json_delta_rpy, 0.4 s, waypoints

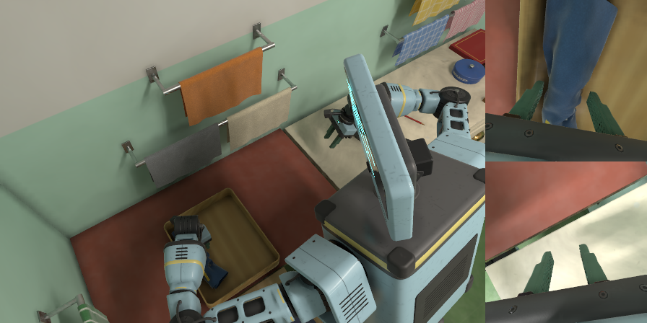R 447 -251 110, 11 33 -94, 94 -35 -1, 40. L 425 412 48, -1 0 -100, -9 -100 0, 66. Base. Camera -16 511 1220, 45 -32 -83, -61 -79 -3

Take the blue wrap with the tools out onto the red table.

{"right": {"rotation": {"roll": -0.1, "pitch": -0.1, "yaw": 0.1}}, "left": {"position": {"x": 0.2, "y": -0.4, "z": -32.1}}, "base": {"forward": 0.2, "left": 0.1, "turn_left": 0.0}}
